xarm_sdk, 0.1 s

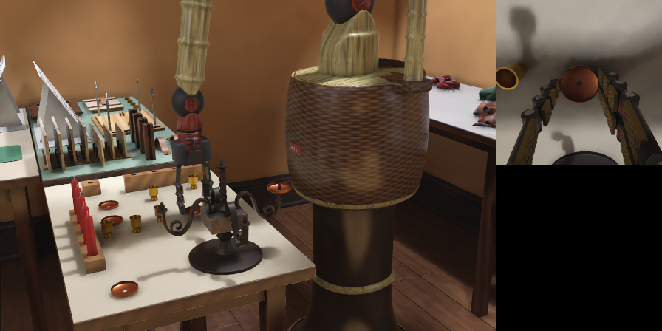R 485 -43 798, 0 0 -100, -100 9 0, 54. Base. Camera 958 1289 1378, -41 -86 -32, -90 44 -3
arm.set_servo_cartesian([485.1, -43.1, 797.9, 179.9, 0.1, -94.9])
arm.set_gripper_position(347)
base.move(0.0, 0.0, 0.0)

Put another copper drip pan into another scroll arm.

arm.set_servo_cartesian([485.9, -40.2, 845.8, 179.8, 0.1, -94.9])
arm.set_gripper_position(289)
base.move(-0.1, 0.0, 0.0)
